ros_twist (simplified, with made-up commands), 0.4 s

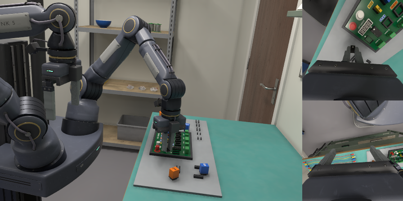R 220 -261 282, 0 0 -100, 0 100 0, 110. L 462 34 66, 0 0 -100, 79 61 0, 13. Base. Camera 571 -862 526, -19 93 -30, 97 22 7

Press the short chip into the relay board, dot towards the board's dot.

right_twist: {linear: {x: 0.000, y: 0.000, z: 0.000}, angular: {x: 0.00, y: 0.00, z: 0.00}}
right_gripper: {position: 0.110}
left_twist: {linear: {x: 0.041, y: 0.081, z: -0.001}, angular: {x: 0.00, y: 0.01, z: 1.45}}
left_gripper: {position: 0.000}
cmd_vel: {linear: {x: 0.000, y: 0.000}, angular: {z: 0.000}}
